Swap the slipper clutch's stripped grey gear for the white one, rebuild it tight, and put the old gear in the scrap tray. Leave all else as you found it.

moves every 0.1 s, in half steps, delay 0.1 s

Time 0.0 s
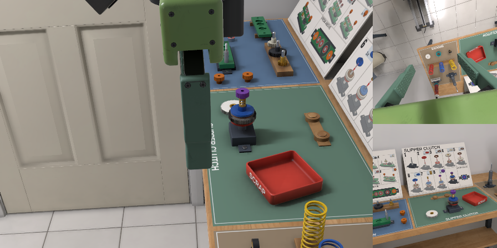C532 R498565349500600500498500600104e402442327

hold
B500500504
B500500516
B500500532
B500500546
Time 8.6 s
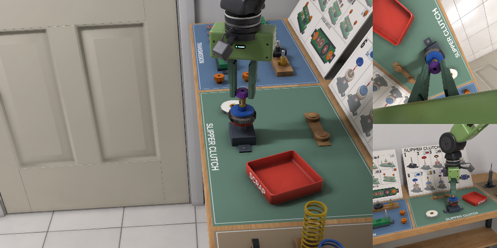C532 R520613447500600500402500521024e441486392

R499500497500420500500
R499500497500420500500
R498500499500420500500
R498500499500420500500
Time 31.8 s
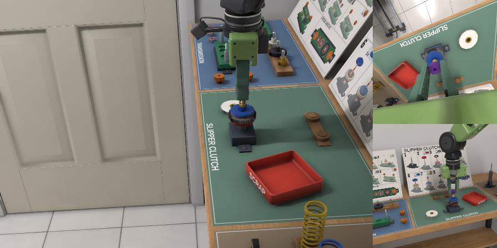C532 R520613447500600500499500600024e441485392

R500498500500418500500
R500498500500418500500
R499498502500420500500
R499498502500420500500
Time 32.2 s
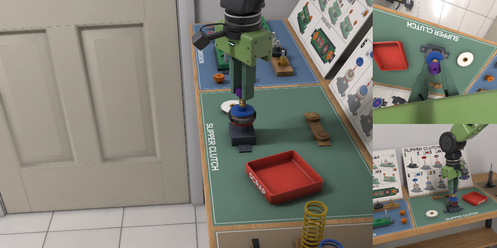C532 R520613447500600500442500581024e441485392

R499498502500418500500
R499498502500418500500
R499498502500418500500
R499498502500420500500
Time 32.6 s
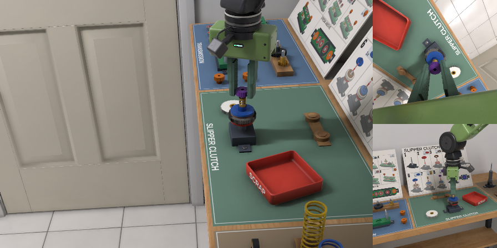C532 R520613447500600500406500533024e441485392

R499498502500420500500
R499498502500418500500
R499498502500418500500
R499498502500420500500
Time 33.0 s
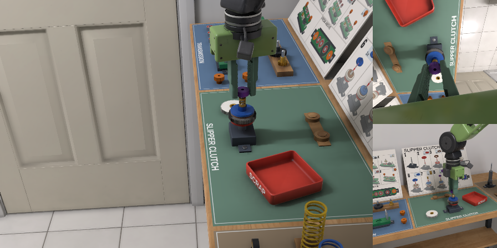C532 R520613447500600500404500472024e441485392

R499498502500420500500
R499498502500418500500
R499498502500418500500
R497498501500418500500
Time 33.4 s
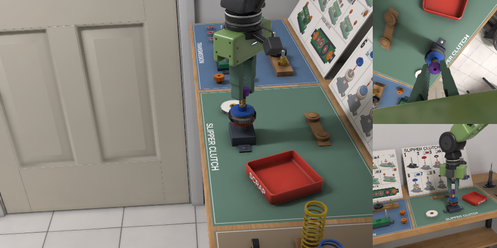C532 R520613447500600500437500422024e441485392

R497498501500420500500
R497498501500420500500
R497498501500418500500
R497498501499418502500
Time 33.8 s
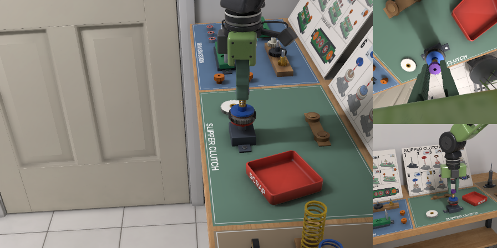C532 R520612447500600500494500400024e441485392

R497498501499434502500
R497498501500466500500
hold
hold
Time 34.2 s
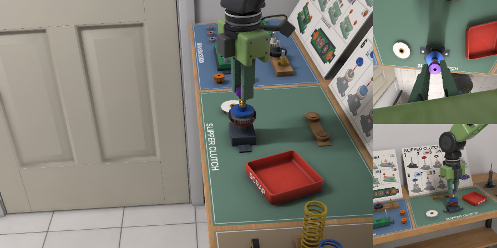C532 R520612447500600500539500408024e441485392

R497500501500502500510
R497500501500502500509
hold
hold
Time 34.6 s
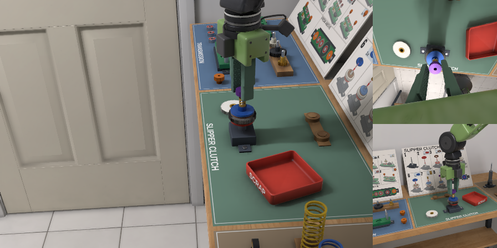C532 R520612447500600500539500408033e441485392

R501500498502504501500
R501500498502530501500
R500500500500562500500
R499500502500578500500
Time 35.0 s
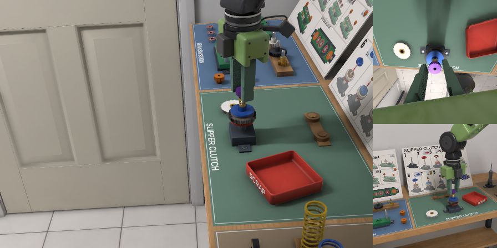C532 R520612447500600501530501405033e441485391

R500500500500580500500
R501500498499580502500
R500500500499580502500
R500500500500580500500
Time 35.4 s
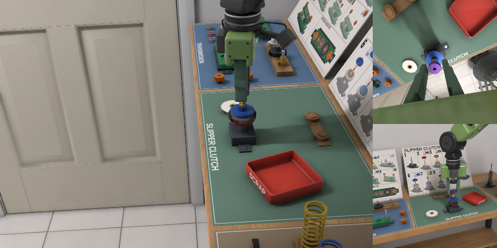C532 R520612447500600500471500404033e441485392

R500498500500580500500
R500500500500580500500
R500500500500580500500
R500500500500580500500
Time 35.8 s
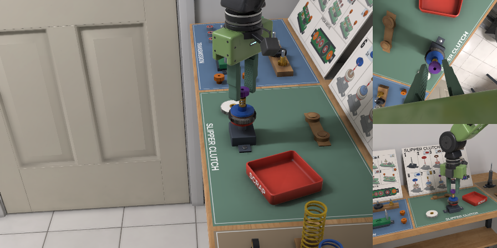C532 R520612447500600500421500438033e441485392

R500500500500582500500
R500500500500582500500
R499500502500580500500
R500500500500580500500
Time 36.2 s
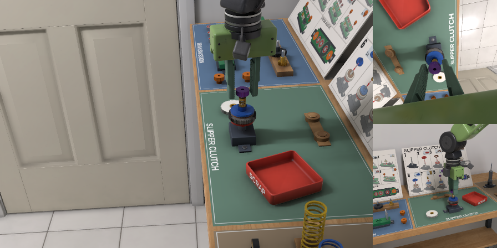C532 R520612447500600500400500495033e441485391

R500500500499580502500
R500500500499580502500
R500500500500580500500
R500500500500580500500
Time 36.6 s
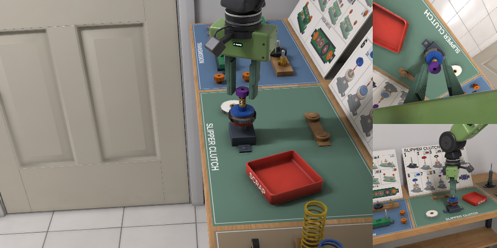C532 R520612447500600500419500559033e441485392

R500500500500580500500
R500502500500580500500
R500500500500580500500
R500498500500580500500
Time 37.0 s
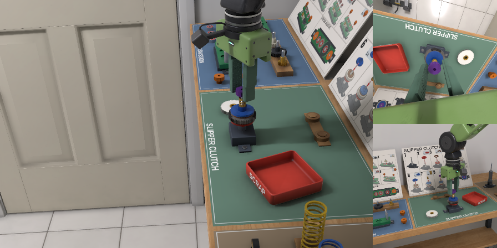C532 R520612447500600500461500592033e441485392

R500500500500580500500
R500500500500580500500
R500500500500580500500
R500500500500580500500
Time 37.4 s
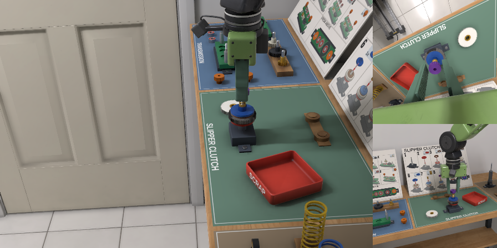C532 R520612447500600500520500598033e441485392

R500500500500580500500
R500500500500582500500
R500500500500582500500
R500500500500580500500
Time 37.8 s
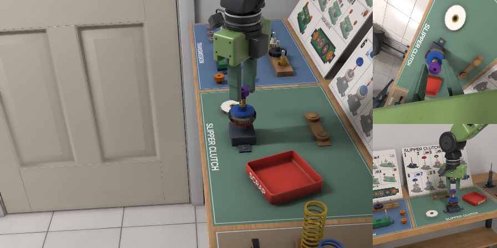C532 R520612447500600500573500568033e441485392

R500500500500580500500
R500500500500580500500
R500500500500572500479
R500500500500546500500
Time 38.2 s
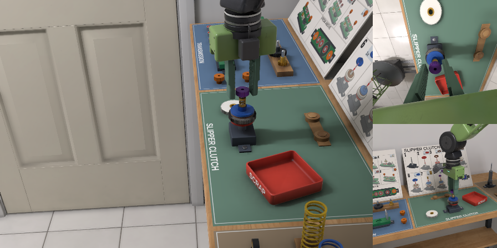C532 R520612447500600500599500514033e441485392

R500500500500520500500
R500500500500506500500
R500500500500496500500
R500498500500464500500
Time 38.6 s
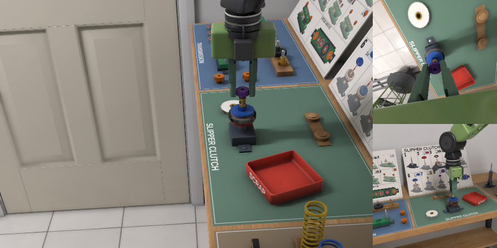C532 R520612447500600500600500492024e441485392

R500498500500434500500
R500498500500420500500
R500498500500418500500
R500498500500420500500
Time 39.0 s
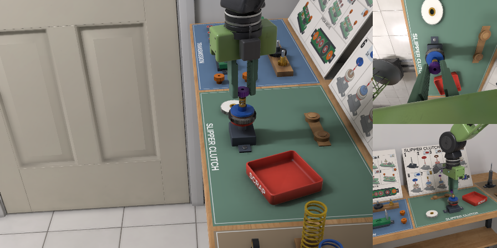C532 R520612447500600500594500533024e441485392

R500498500500420500500
R500498500500418500500
R500498500500418500500
R500498500500420500500
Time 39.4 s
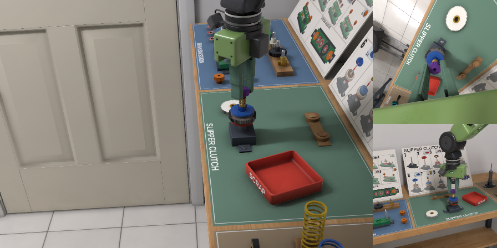C532 R520612447500600500558500581024e441485392

R500498500500420500500
R500498500500418500500
R500498500500418500500
R500498500500420500500
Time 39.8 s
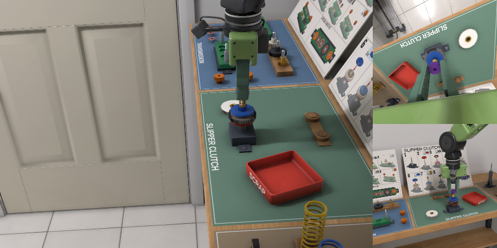C532 R520612447500600500501500600024e441485392

R500498500500420500500
R500498500500418500500
R499498502500418500500
R499498502500420500500
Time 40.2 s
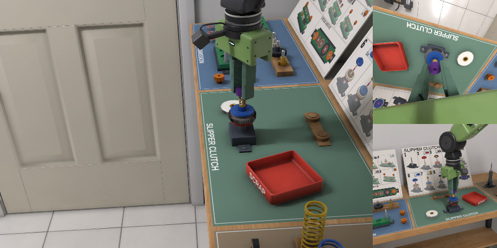C532 R520612447500600500443500582024e441485392

R499498502500420500500
R500498500500418500500
R500498500500418500500
R499498502500418500500
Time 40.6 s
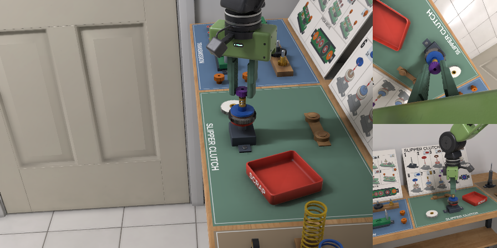C532 R520612447500600500406500534024e441485392

R499498502500420500500
R499498502500420500500
R499498502500418500500
R499496502500418500500
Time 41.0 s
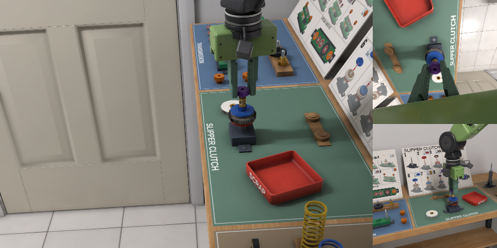C532 R520612447500600500403500474024e441485392

R499496502500420500500
R499496502500420500500
R499496502502418501500
R499494502502418501500
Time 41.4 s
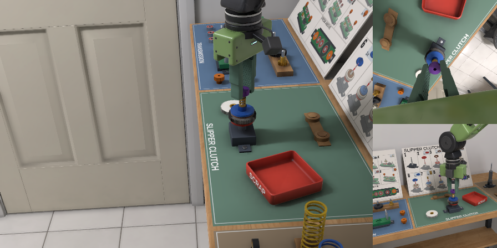C532 R520612447500600499436500423024e441485392

R499494502500418500500
R499494502500420500500
R499494502502420501500
R498498499502418501500
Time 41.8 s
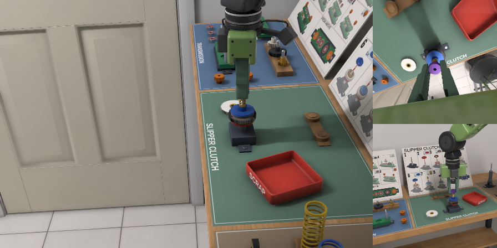C532 R520612447500600499492499400024e441485392

R498500499500432500500
R500500500500464500500
hold
R501500498500498500500
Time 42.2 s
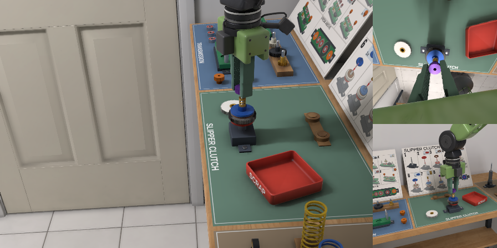C532 R520611447500600500538500408024e441485392

hold
hold
R500494500
R501486503
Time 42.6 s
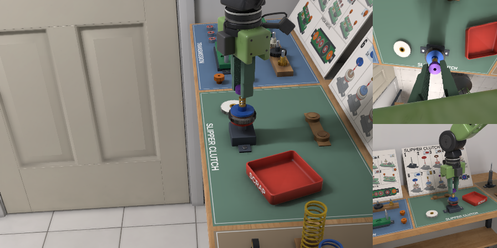C532 R520611447500600500539500408024e440485391

R509482518
R520486536
R535506557
R544528570
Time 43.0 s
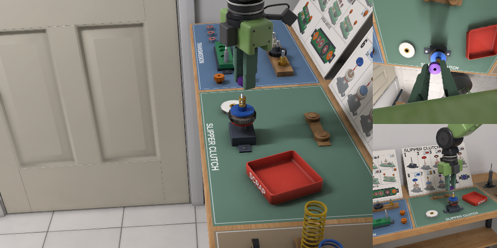C532 R522608451500600500539500408024e441486393

R547548576
R544554575
R541560571
R539566566
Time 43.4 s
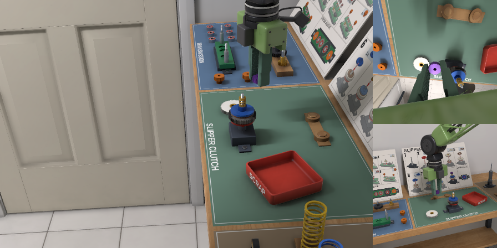C532 R533618468499600500539500408024e451508407

R531568551
R521564535
R511550519
R505536507
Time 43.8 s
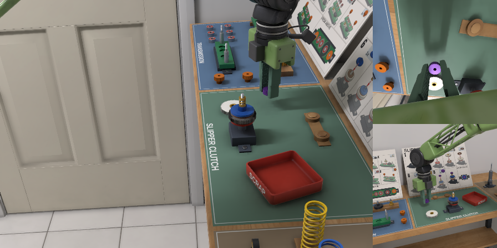C532 R538631478499600500539500408024e456520413

R500520500
R498512499
hold
hold
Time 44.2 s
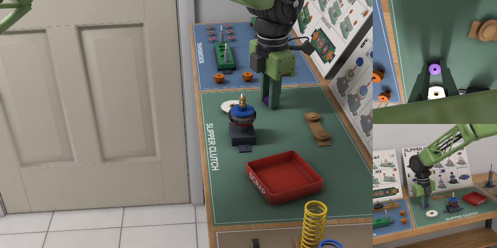C532 R539637479500600500539500408024e457523414

R500500500
hold
R500500500500500500511
hold
hold
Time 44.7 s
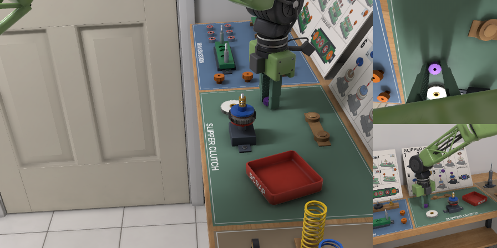C532 R539637479500600500539500408032e457523414

hold
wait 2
R500484500
R499464497
R493438488500502500500
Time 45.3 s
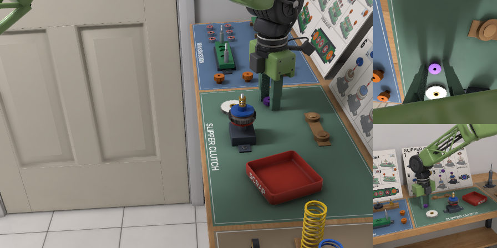C532 R539634479500600500539500408035e456521413

R485426475500504500500
R474422456500504500500
R465430443500504500500
R461440434500506500500
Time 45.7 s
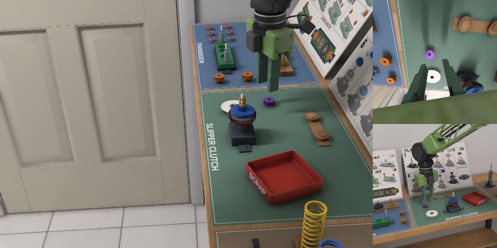C532 R534619471500600500537500407035e450505406

R457450428
R453460422499504502500
R453470422499506502500
R462494437
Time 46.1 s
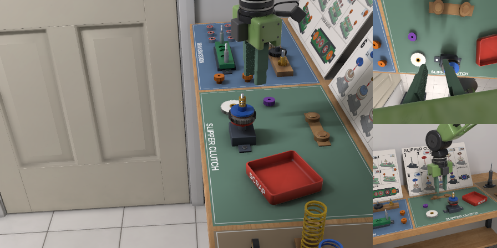C532 R525609455500600500533500406035e442488394

R472520453500502500500
R485544475
R495552491
R500546500
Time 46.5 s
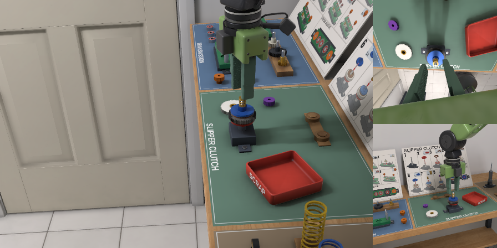C532 R520612447500600501531501405035e441485392

R500530500
R500516500
R500510500
R500504500
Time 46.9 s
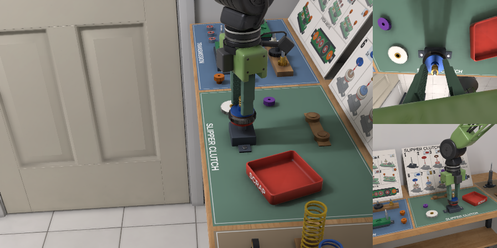C532 R520620447500600500531500405035e443489393

hold
hold
R500502500500500500490
R500502500500500500490
